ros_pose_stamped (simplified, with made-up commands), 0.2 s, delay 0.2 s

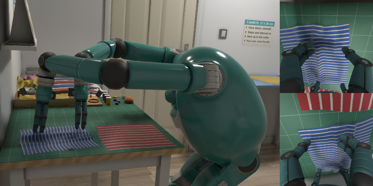R 534 140 38, 3 11 -99, -25 96 10, 74, tips 0 -51 146, 12 41 147, -12 39 147. L 671 191 39, 13 12 -98, 24 -97 -9, 73, tips 0 51 146, 12 -41 147, -12 -39 147. Base. Camera 393 1240 412, -8 -97 -22, -100 7 6
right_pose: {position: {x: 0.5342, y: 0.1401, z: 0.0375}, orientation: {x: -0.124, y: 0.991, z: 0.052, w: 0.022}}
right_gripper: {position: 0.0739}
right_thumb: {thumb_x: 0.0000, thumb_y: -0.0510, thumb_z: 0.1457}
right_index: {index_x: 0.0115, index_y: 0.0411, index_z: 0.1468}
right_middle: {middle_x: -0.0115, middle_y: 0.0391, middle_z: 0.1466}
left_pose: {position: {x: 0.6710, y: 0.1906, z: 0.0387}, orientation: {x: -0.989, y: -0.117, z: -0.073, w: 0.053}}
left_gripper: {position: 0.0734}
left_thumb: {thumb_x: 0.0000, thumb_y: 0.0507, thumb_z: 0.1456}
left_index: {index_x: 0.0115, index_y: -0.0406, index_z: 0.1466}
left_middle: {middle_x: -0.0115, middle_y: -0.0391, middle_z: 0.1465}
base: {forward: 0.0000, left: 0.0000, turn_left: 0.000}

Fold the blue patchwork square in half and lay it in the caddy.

right_pose: {position: {x: 0.5304, y: 0.1527, z: 0.0405}, orientation: {x: -0.136, y: 0.990, z: 0.039, w: 0.020}}
right_gripper: {position: 0.0520}
right_thumb: {thumb_x: 0.0000, thumb_y: -0.0363, thumb_z: 0.1458}
right_index: {index_x: 0.0115, index_y: 0.0324, index_z: 0.1469}
right_middle: {middle_x: -0.0115, middle_y: 0.0318, middle_z: 0.1466}
left_pose: {position: {x: 0.6683, y: 0.2035, z: 0.0418}, orientation: {x: -0.988, y: -0.129, z: -0.067, w: 0.044}}
left_gripper: {position: 0.0521}
left_thumb: {thumb_x: 0.0000, thumb_y: 0.0362, thumb_z: 0.1456}
left_index: {index_x: 0.0115, index_y: -0.0320, index_z: 0.1467}
left_middle: {middle_x: -0.0115, middle_y: -0.0319, middle_z: 0.1465}
base: {forward: 0.0000, left: -0.0001, turn_left: 0.000}
